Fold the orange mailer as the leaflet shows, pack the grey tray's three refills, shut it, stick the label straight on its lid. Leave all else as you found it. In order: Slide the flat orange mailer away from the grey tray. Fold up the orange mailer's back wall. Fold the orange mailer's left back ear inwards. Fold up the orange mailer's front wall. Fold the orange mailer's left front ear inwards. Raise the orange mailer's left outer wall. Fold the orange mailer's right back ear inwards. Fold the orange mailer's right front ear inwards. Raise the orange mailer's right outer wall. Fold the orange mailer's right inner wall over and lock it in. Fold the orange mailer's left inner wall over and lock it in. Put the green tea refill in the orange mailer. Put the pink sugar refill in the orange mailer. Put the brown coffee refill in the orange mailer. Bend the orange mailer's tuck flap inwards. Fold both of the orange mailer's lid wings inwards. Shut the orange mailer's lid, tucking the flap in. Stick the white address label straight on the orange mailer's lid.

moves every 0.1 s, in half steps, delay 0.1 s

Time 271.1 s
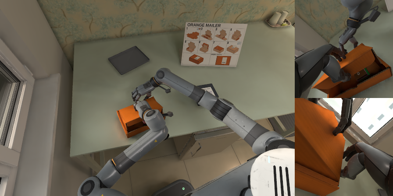C557 R489722389476596491410474465040t517519623i526574625m506575625r485575621e587677346 L497709358494599514543515411061t516491623i527414625m506412625r484416621e451681260

Ri500501500 Lt501509500m500496500r499494499
Lm500503500r500501500
Li500503500m500505500
Lt501498500
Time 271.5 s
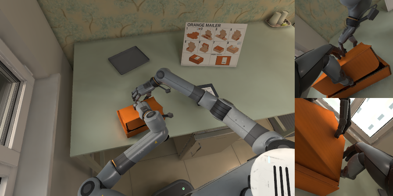C557 R489722389476596491410474465040t517519623i526575625m506575625r485575621e587677346 L497710358493599514543515411080t517503623i528405625m506407624r483408621e451681260

Lt501499500i500501500m500501500r500501500
Lt500491501i500502500m500502500r500504500
L500502503
L497504506499498499500t500490501i500503500m500503500r500504500
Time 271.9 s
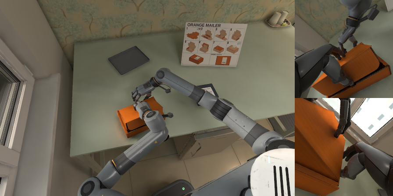C557 R489722389476596491410474465040t517519623i526575625m506575625r485575621e587677346 L496710358493599514543515411075t517500623i528408625m506408624r484412621e451681260

L496506507i500504501m500504500
L496508507496500499500m500504500r500502500
L496510507
L496512507i500501500
